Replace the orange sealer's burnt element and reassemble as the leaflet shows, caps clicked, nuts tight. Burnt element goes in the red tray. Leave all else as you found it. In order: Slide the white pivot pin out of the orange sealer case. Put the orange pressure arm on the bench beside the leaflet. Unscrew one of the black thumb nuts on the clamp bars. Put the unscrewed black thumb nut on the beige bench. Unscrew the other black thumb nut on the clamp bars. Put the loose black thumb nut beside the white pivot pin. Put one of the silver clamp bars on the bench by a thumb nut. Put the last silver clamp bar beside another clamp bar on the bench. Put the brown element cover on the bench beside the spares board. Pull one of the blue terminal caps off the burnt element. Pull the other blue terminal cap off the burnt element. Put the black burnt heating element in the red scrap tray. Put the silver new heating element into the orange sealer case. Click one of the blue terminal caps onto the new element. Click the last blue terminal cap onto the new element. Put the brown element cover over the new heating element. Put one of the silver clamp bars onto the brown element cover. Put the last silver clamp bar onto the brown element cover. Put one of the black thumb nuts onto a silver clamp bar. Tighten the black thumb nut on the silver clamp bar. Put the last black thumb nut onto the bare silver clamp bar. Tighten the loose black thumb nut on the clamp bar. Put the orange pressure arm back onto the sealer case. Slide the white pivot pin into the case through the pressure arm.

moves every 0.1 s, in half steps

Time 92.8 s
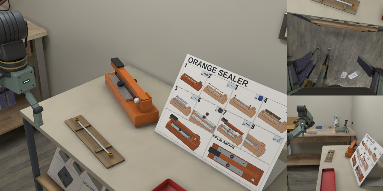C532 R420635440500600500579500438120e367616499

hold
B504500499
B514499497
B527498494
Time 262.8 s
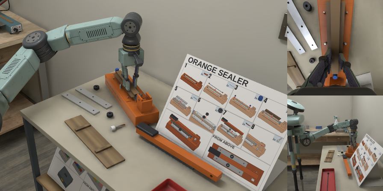C532 R488673549500600500591500541021e402638554

R500520500
R500514500
R500506500500500500510
R500500500500500500508
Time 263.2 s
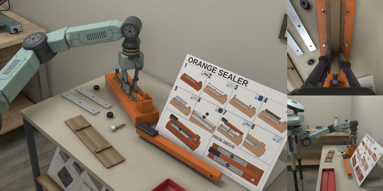C532 R488676549500600500591500541022e402639555

R500500500
hold
hold
hold
R498478500
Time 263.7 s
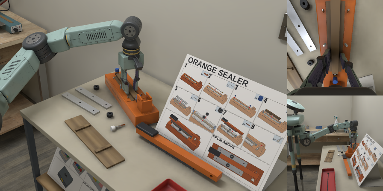C532 R488676549500600500591500541029e402639555

R492456499500498500500
R468452497500492500500
R437464496500484500513
R413488494500478500500
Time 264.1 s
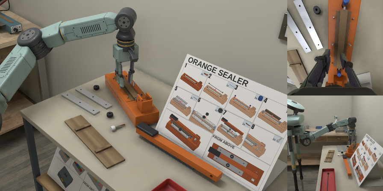C532 R481667549500600500589500546030e396635555

R401512493500476500500
R395528494500476500500
R397532494498474502500
R399534494498474502500
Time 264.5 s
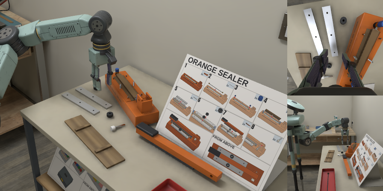C532 R462670547501600501580499560042e373636560

R401536493498476502500
R413538494498480502500
R435538496498484500500
R462536498498490500500
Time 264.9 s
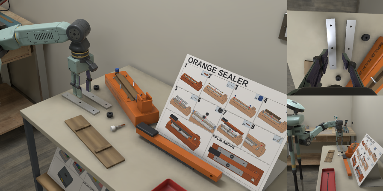C532 R441679546501600501568499573042e354641560

R482528498498496502500
R494516499
R498506500
hold
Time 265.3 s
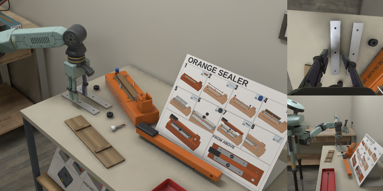C532 R438683545500600500567500575042e351642560

hold
R500516500
R500530500
R500530500
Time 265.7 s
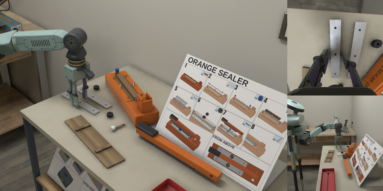C532 R438687545500600500567500575042e351644560

R500522500
R500514500
R500506500
hold
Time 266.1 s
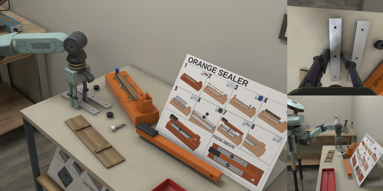C532 R438690545500600500567500575042e351646561

R500500500500498498482
hold
R500500500500500500500
hold
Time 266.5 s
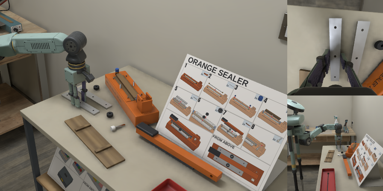C532 R438690545500600500566500575030e350646561

hold
hold
R500500500500500500493
R500500500500500500504
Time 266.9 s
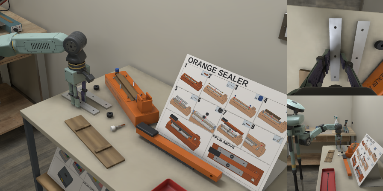C532 R438690545500600500566500575030e350646561

hold
hold
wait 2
R502480500
R506456501500502500500
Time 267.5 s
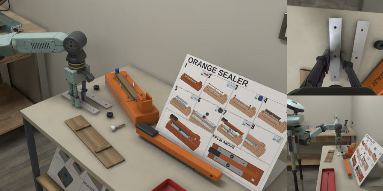C532 R438688545500600500566500575030e351645560

R523438506500506500500
R544428514500510500500
R564436518500514500500
R578448521500518500500
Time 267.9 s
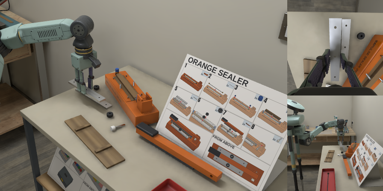C532 R447674548500600499571500570030e361638560

R589460524502520500500
R593470525502522498500
R595476525502522498500
R597480525502522498500
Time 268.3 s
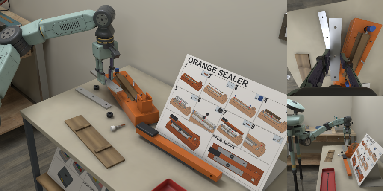C532 R464667553500600499580501559030e382635559

R597484527502522498500
R591490526502520498500
R576504521502518498500
R560518516504514498500
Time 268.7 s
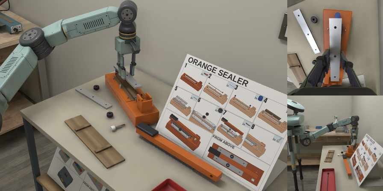C532 R486665559500600498590501544030e402635553

R537524513504508498500
R517524506
R504516502
R500506500
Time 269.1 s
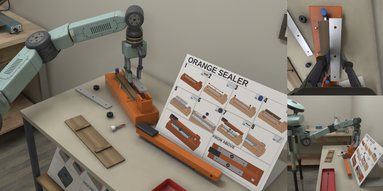C532 R491669560501600500591499541030e406637552

hold
hold
R500502502
R500506502
R500510500
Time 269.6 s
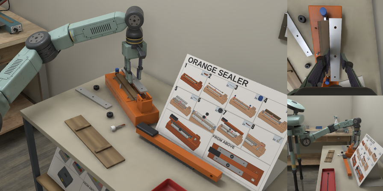C532 R491670561501600500591499541030e406638552

R500512500
R500514500
R500512500
R498508500
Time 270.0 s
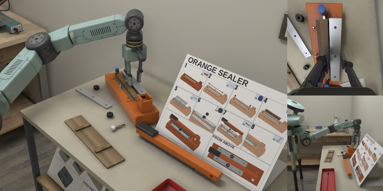C532 R492673561501600500591499541030e405639553

R498504500500500500510
R500502500500500500506
hold
hold
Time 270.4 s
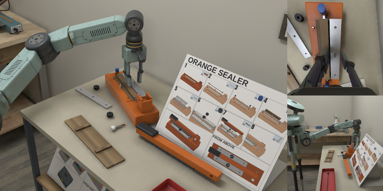C532 R491674561501600500591499541036e405639553

hold
hold
R498482500
R490466499498498500500
R465468495500492500500
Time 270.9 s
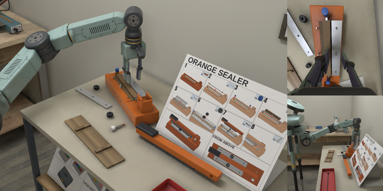C532 R490669560501600499591499542036e405638553

R441482496500484500506
R421496495500478500500
R413508492500476502500
R407516491498476502500
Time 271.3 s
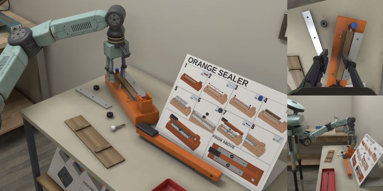C532 R472669559501600501582499557042e388636558

R409518491498476502500
R411528492498476502500
R421536493498478502500
R441544496498484500500
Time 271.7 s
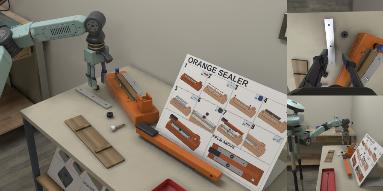C532 R454676557501600501572499570042e368638560

R461546496498490500500
R482538498498494502500
R494526499
R498514500
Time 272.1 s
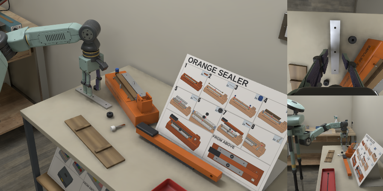C532 R450683556500600500569500572042e362642561

hold
R500500500
hold
R500502500
R500516500
R498530500
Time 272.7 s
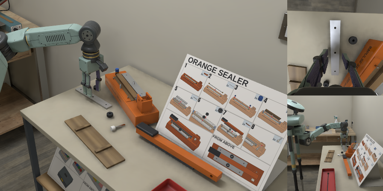C532 R450684557500600500569500572042e362643562

R498530500
R498522500
R500510500
R500506500
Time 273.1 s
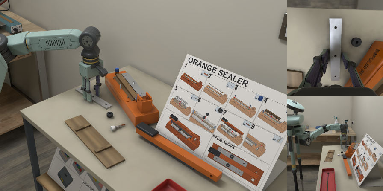C532 R450690557500600500569500572042e361646562

hold
R500500500500500500482
hold
hold
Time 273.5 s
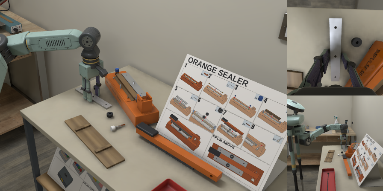C532 R450690557500600500569500572037e361646562

hold
hold
hold
R500500500500500500493
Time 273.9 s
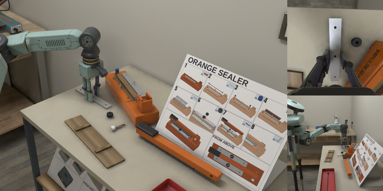C532 R450690557500600500569500572030e361646562

R500500500500500500504
hold
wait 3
R502482500
R506460499500502500500
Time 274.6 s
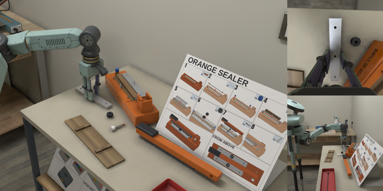C532 R450687557500600500569500572030e361645562

R520438498500508500500
R536426499500514500500
R556428497500522500500
R568440494502528500500
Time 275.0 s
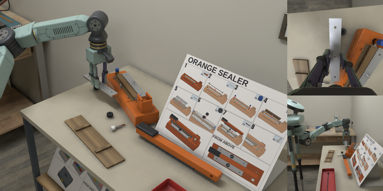C532 R458674556500600499576500565030e371639561

R578450493502530500500
R576464495500530500500
R568484496500526498500
R552502495502520498500
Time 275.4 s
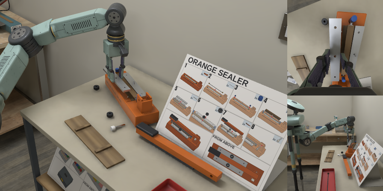C532 R474666555500600499589501546030e389635557

R530516497502512498500
R514520499
R504514502500502500500
hold
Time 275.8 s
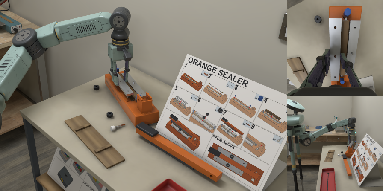C532 R478669555500600500591500541030e393637557

hold
R498500500
hold
R500502500
R500506500
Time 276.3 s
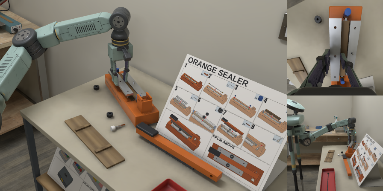C532 R478670555500600500591500541030e392637557

R500510500
R500512500
R500514500
R500514500
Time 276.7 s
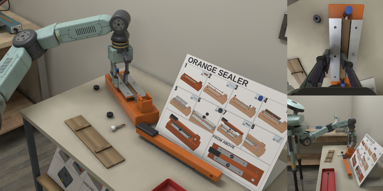C532 R478672555500600500591500541030e392638558

R500508500
R500504500500500500510
R498502500500500500506
hold
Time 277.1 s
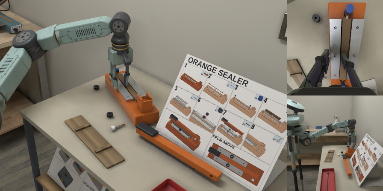C532 R478674555500600500591500541036e392639558

R500500500
hold
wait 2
R500480498
R497464492
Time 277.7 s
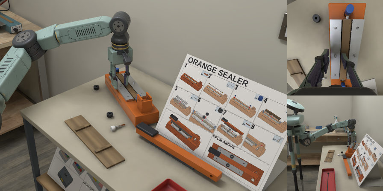C532 R478672555500600500591500541036e392638558

R491466471
R485482447500500500503
R479502430
R476520418
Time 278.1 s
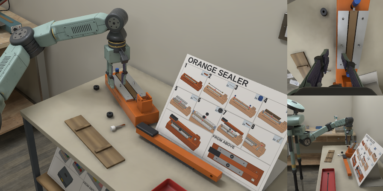C532 R475668544500600500591500541039e390635557

R476534418
R477540424
R482544439
R488544457
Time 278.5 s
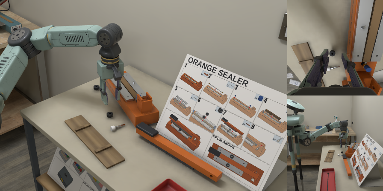C532 R470676528500600500591499541039e388637558

R494538474
R497528490
hold
R500504500
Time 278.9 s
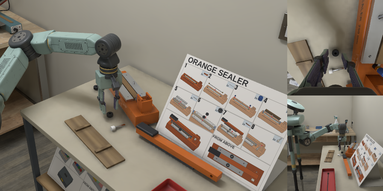C532 R469683525500600500591500541039e388640559

hold
hold
R502516500
R502530500
R502532500
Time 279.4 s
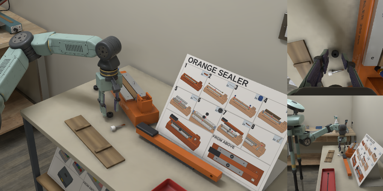C532 R470685525500600500591500541039e388641560

R500524500
R500512500
R500506500
hold
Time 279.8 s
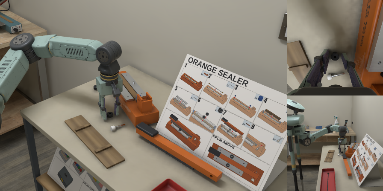C532 R470689525500600500591500541039e388643560

hold
R500500500500500500478
hold
hold
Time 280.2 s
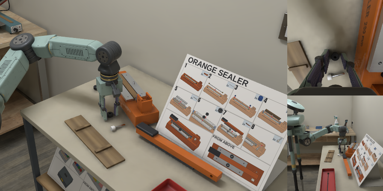C532 R470689525500600500591500541032e388643560

hold
hold
hold
hold
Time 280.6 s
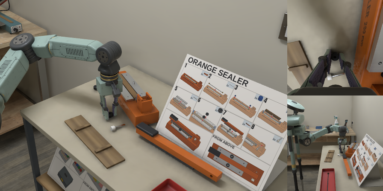C532 R470689525500600500591500541022e388643560

R500500500500500500494
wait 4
R500480500
R502456504500498500500
R510436517500492500500
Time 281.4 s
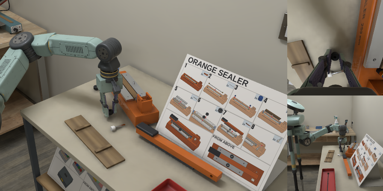C532 R470685525500600500591500541022e388641559

R519426532500486500500
R531432551500480500500
R540444564502474500500
R547458576502468500500
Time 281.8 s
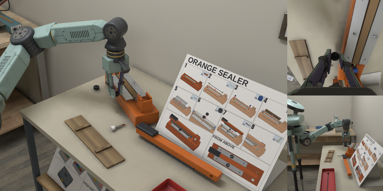C532 R476670536500600499584500554022e392634556

R550468578502466500500
R550476582502466500500
R548484578502468500500
R540498566502472498500
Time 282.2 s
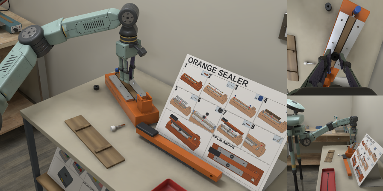C532 R487664553499600499568502574022e402632552

R531514551504478498500
R519524532504486500500
R509526515502494500500
R505516506
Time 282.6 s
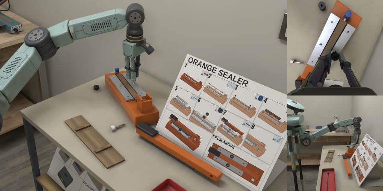C532 R491668560500600500559500581022e406633551

hold
hold
hold
R500504498
R500508498
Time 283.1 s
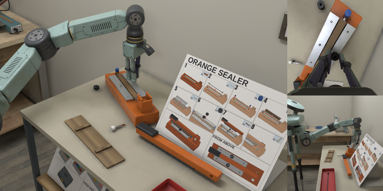C532 R492669561500600500559500581022e406634551

R500512500
R500512500
R500514500
R500514500
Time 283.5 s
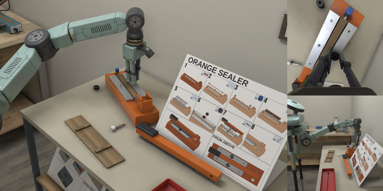C532 R492672560500600500559500581022e405635552

R500508500
R498504500500506500500
R498504500500540500500
R498504500500576500500
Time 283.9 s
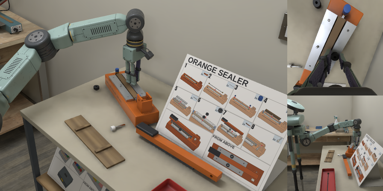C532 R492672560500600500569500573022e405636552

R500504500500592500500
R500504500500594500500
R500504502500596500500
R500504502500594500500
